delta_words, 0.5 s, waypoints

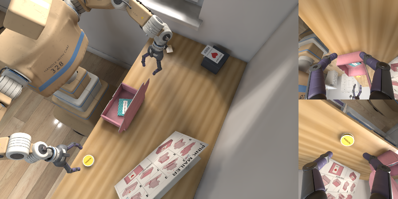R -324 1047 104, 41 91 0, 0 0 100, 80, tips 0 -50 146, 0 47 147. L 7 1034 574, -28 92 -29, 72 0 -69, 58, tips 0 38 146, 0 -37 147. Base. Camera 1152, 1 93 36, 100 -1 0

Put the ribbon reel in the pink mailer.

R right 2 down 24 near 6 tipaway 0 close 10t500504500i500496500 L right 1 down 1 tipaway 0 open 1t500500500i500500500 B500500500
